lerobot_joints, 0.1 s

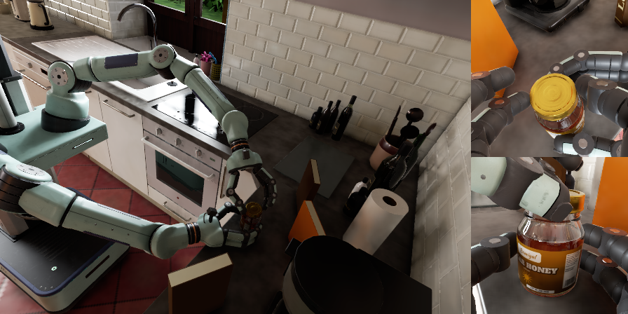R joints 1 92 30 38 68 35 -59, 930 159 858, 61 79 -5, 79 -62 0, 55, tips 0 -39 176, 15 38 178, -15 38 178. L joints 19 61 27 59 3 30 2, 928 165 925, 65 -55 -53, -72 -68 -17, 54, tips 0 39 178, 15 -45 178, -15 -32 180. Torso joints 442. Camera 1058 -383 1508, -30 74 -60, 87 47 15
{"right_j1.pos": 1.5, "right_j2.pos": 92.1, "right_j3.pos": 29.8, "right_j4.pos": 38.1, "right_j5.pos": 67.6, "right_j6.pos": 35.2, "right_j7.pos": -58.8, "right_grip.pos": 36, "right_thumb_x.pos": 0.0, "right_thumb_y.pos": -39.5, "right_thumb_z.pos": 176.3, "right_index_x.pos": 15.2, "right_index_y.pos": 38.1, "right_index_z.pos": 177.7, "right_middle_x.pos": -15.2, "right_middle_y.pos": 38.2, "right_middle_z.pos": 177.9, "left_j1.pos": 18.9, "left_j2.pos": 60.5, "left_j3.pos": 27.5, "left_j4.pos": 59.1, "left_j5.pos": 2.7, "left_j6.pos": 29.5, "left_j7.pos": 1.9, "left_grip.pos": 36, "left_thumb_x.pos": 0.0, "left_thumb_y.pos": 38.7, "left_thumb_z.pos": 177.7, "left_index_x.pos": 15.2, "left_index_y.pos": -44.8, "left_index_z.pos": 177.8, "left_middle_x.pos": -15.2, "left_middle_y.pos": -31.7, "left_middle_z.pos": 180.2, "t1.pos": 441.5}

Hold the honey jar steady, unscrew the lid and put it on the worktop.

{"right_j1.pos": 1.4, "right_j2.pos": 92.1, "right_j3.pos": 29.8, "right_j4.pos": 38.1, "right_j5.pos": 67.7, "right_j6.pos": 35.1, "right_j7.pos": -58.8, "right_grip.pos": 27, "right_thumb_x.pos": 0.0, "right_thumb_y.pos": -10.1, "right_thumb_z.pos": 167.6, "right_index_x.pos": 15.2, "right_index_y.pos": 14.3, "right_index_z.pos": 171.1, "right_middle_x.pos": -15.2, "right_middle_y.pos": 15.1, "right_middle_z.pos": 171.9, "left_j1.pos": 16.1, "left_j2.pos": 56.7, "left_j3.pos": 22.9, "left_j4.pos": 68.1, "left_j5.pos": 8.4, "left_j6.pos": 14.2, "left_j7.pos": 13.1, "left_grip.pos": 26, "left_thumb_x.pos": 0.0, "left_thumb_y.pos": 29.7, "left_thumb_z.pos": 175.7, "left_index_x.pos": 15.2, "left_index_y.pos": -45.3, "left_index_z.pos": 177.7, "left_middle_x.pos": -15.2, "left_middle_y.pos": -19.0, "left_middle_z.pos": 177.1, "t1.pos": 441.5}
